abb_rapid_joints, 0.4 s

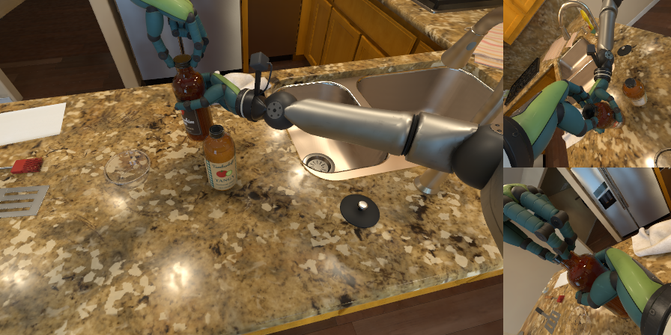R joints 76 24 -91 84 114 1 49, 620 135 168, -13 98 -15, 99 14 0, 45, tips 15 12 123, 20 73 125, 4 72 125, -13 76 121, -28 83 109. L joints 100 32 -84 67 121 -77 -48, 621 115 250, 1 -1 -100, -11 99 -1, 28, tips 18 -24 124, 24 -67 125, 5 -67 124, -10 -40 61, -21 -40 55. Head -2 50. Camera 127 -2 517, 64 -2 -77, -3 -100 0
T_ROB_R: MoveAbsJ [76.4,24.0,-91.2,84.2,114.0,1.1,49.1], vmax, fine, tool0;
T_ROB_R: g_MoveTo 45.1;
T_ROB_R: Set_thumb [14.7,12.3,123.3];
T_ROB_R: Set_index [20.2,72.7,124.9];
T_ROB_R: Set_middle [3.6,72.0,124.7];
T_ROB_R: Set_ring [-12.5,75.6,121.1];
T_ROB_R: Set_little [-28.0,82.6,109.0];
T_ROB_L: MoveAbsJ [99.7,32.2,-83.7,67.4,120.6,-77.4,-47.5], vmax, fine, tool0;
T_ROB_L: g_MoveTo 27.6;
T_ROB_L: Set_thumb [18.5,-24.3,123.8];
T_ROB_L: Set_index [23.6,-67.1,125.2];
T_ROB_L: Set_middle [5.1,-66.6,124.4];
T_ROB_L: Set_ring [-9.7,-40.4,61.1];
T_ROB_L: Set_little [-21.0,-39.6,54.8];
Set_head [-1.8,50.4];

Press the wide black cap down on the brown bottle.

T_ROB_R: MoveAbsJ [76.9,24.0,-91.7,84.2,114.1,1.0,49.2], vmax, fine, tool0;
T_ROB_R: g_MoveTo 29.9;
T_ROB_R: Set_thumb [17.5,44.6,117.7];
T_ROB_R: Set_index [20.8,53.1,120.4];
T_ROB_R: Set_middle [4.6,61.5,120.8];
T_ROB_R: Set_ring [-12.0,68.5,119.3];
T_ROB_R: Set_little [-28.1,80.8,109.2];
T_ROB_L: MoveAbsJ [98.5,28.3,-81.3,60.1,122.8,-85.7,-60.3], vmax, fine, tool0;
T_ROB_L: g_MoveTo 12.5;
T_ROB_L: Set_thumb [17.5,-58.2,110.8];
T_ROB_L: Set_index [21.0,-49.1,119.0];
T_ROB_L: Set_middle [5.3,-50.2,117.4];
T_ROB_L: Set_ring [-9.7,-41.5,57.4];
T_ROB_L: Set_little [-21.2,-40.9,51.8];
